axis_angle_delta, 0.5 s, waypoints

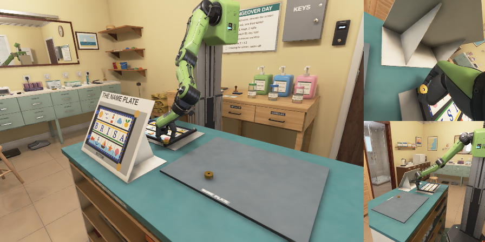R 336 -589 33, -14 8 -99, -49 -87 0, 11, tips 14 28 124, 15 65 125, 7 43 66, -10 41 58. Base. Camera 1005 -930 367, -80 51 -32, 54 84 -3

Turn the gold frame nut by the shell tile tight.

position: -0.2 0.3 0.0; rotation: -0.31 -0.24 -0.92 52.2; gripper: 0.0; thumb: 0.3 1.2 -0.3; index: 0.1 -1.0 -0.3; middle: 0.0 0.1 -0.3; ring: 0.0 0.2 -0.3
base: 0.0 0.0 0.0
